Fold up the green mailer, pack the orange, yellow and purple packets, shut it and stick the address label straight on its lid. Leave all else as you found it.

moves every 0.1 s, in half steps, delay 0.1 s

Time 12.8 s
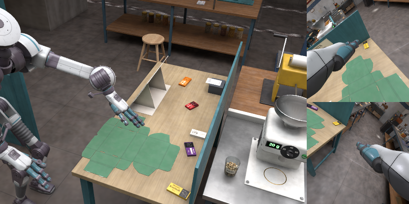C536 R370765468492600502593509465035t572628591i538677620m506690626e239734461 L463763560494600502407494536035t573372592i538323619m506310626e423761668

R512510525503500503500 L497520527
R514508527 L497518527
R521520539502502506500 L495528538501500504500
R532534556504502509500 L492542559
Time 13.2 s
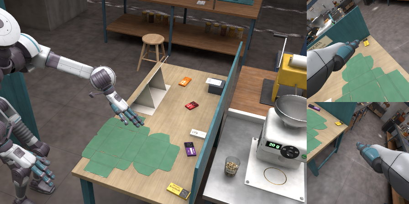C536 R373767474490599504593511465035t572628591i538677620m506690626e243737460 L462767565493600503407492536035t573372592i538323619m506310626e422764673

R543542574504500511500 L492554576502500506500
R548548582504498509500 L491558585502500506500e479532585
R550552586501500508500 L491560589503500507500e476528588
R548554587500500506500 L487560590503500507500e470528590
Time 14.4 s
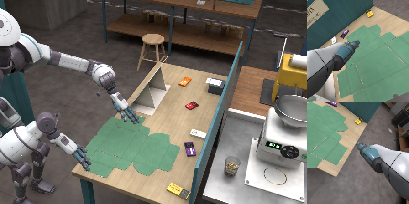C536 R402796527479597508591523465035t572628591i538677620m506690626e300783475 L455805621481598508409479535035t573372592i538323619m506310626e400779729

R547540591501500502500 L490560587502498506500e447502574
R546542592 L491558583502500506500e446506566
R546540592 L490548570502500506500
R547540591500500500500 L492532548
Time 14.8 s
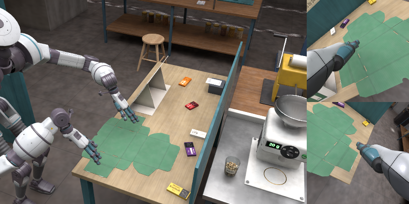C536 R411805546477597509591524465035t572628591i538677620m506690626e315791487 L453817638477597509410475535035t573372592i538323619m506310626e390779743

R547538591501500502500 L497516525
R547538589e565524559
R547540589e559520559 L501504502
R547538591
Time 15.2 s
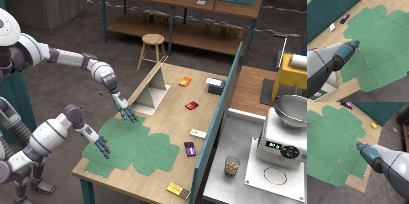C536 R420811562476597509590526465035t572628591i538677620m506690626e325795496 L452819641476597509410475534035t573372592i538323619m506310626e388778746

R544534588
R538532578500500500500
R528524558
R515512528
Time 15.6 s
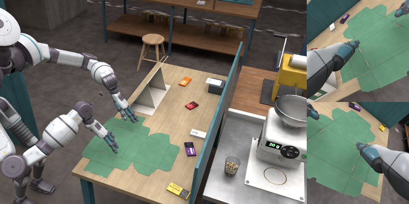C536 R429818580475597509590526465035t572628591i538677620m506690626e337799510 L452819641476597509410475534035t573372592i538323619m506310626e388778746

R503504507
R499500498
hold
R500510500 L500510500
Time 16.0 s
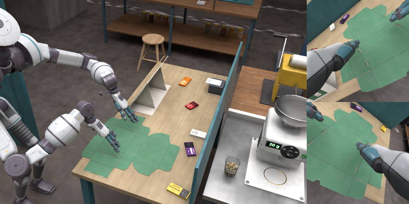C536 R430819582476597509590526465035t572628591i538677620m506690626e339800513 L452819641476597509410475534035t573372592i538323619m506310626e388778746

R501536502 L501534502
R503556501e482514498 L501554502
R503558501 L503558501
R502548499 L503550501
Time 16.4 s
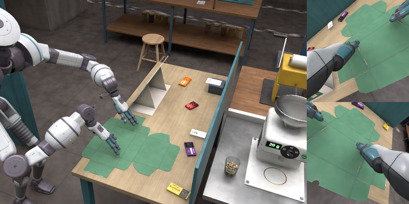C536 R430828582476597509590526465035t572628591i538677620m506690626e336802513 L453828641476597509410474534035t573372592i538323619m506310626e386781746

R498540501 L500540500
R498528501 L500528500500500500500
R499524498 L500518500
R501520497m501497504 L502512499m499500500
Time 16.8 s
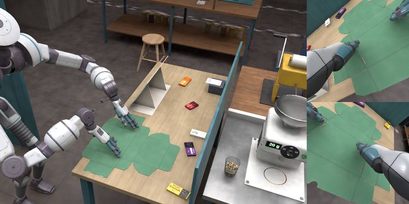C536 R430833582479597508591523465037t572628591i538677620m506692622e334804513 L452834641477597509410475534036t573372592i538323619m507309624e384783746

Lm500501500
Rm500496505 Lm500501501
Rm500494507 Lm500502503
R502512499506498511500m500494507 Lm500503503
